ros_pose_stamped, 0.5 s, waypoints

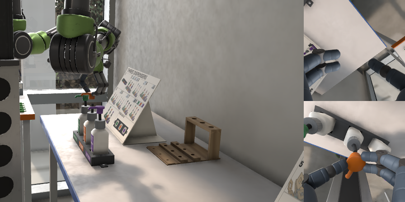R 265 1 211, -3 -3 -100, 15 -99 3, 21, tips 0 -19 128, 12 19 130, -12 20 130. L 367 385 242, 0 0 -100, -34 94 0, 45, tips 0 32 130, 12 -31 131, -12 -31 131. Base. Camera -479 -1051 464, 69 69 -20, 71 -70 5
right_pose: {position: {x: 0.2646, y: 0.0006, z: 0.2107}, orientation: {x: 0.997, y: 0.077, z: -0.015, w: 0.016}}
right_gripper: {position: 0.0209}
right_thumb: {thumb_x: 0.0000, thumb_y: -0.0185, thumb_z: 0.1280}
right_index: {index_x: 0.0115, index_y: 0.0187, index_z: 0.1296}
right_middle: {middle_x: -0.0115, middle_y: 0.0202, middle_z: 0.1300}
left_pose: {position: {x: 0.3667, y: 0.3853, z: 0.2418}, orientation: {x: 0.173, y: -0.985, z: 0.001, w: 0.002}}
left_gripper: {position: 0.0454}
left_thumb: {thumb_x: 0.0000, thumb_y: 0.0317, thumb_z: 0.1295}
left_index: {index_x: 0.0115, index_y: -0.0308, index_z: 0.1308}
left_middle: {middle_x: -0.0115, middle_y: -0.0308, middle_z: 0.1308}
base: {forward: 0.0000, left: 0.0000, turn_left: 0.000}

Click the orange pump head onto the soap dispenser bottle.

right_pose: {position: {x: 0.2689, y: -0.0008, z: 0.1927}, orientation: {x: 0.997, y: 0.075, z: -0.016, w: 0.011}}
right_gripper: {position: 0.0070}
right_thumb: {thumb_x: 0.0000, thumb_y: -0.0038, thumb_z: 0.1200}
right_index: {index_x: 0.0115, index_y: 0.0069, index_z: 0.1239}
right_middle: {middle_x: -0.0115, middle_y: 0.0065, middle_z: 0.1234}
left_pose: {position: {x: 0.3671, y: 0.3853, z: 0.2417}, orientation: {x: 0.173, y: -0.985, z: 0.001, w: 0.001}}
left_gripper: {position: 0.0452}
left_thumb: {thumb_x: 0.0000, thumb_y: 0.0319, thumb_z: 0.1291}
left_index: {index_x: 0.0115, index_y: -0.0308, index_z: 0.1301}
left_middle: {middle_x: -0.0115, middle_y: -0.0308, middle_z: 0.1301}
base: {forward: 0.0000, left: 0.0003, turn_left: 0.000}
